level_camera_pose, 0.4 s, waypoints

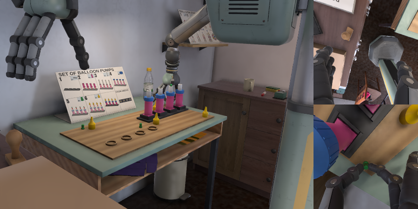R 87 358 1420, 0 100 1, -100 0 -10, 7, tips 0 -13 145, 23 92 138, 0 12 146, -23 91 137. L -185 75 519, 0 100 0, 47 0 88, 126, tips 0 76 145, 23 -74 147, 0 -74 147, -23 -74 147. Base. Camera 398, 1 26 96, 100 -5 0
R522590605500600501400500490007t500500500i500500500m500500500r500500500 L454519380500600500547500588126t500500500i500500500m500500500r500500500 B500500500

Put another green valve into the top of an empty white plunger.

R524564601500600500400500497000t500502499i500505496m500496498
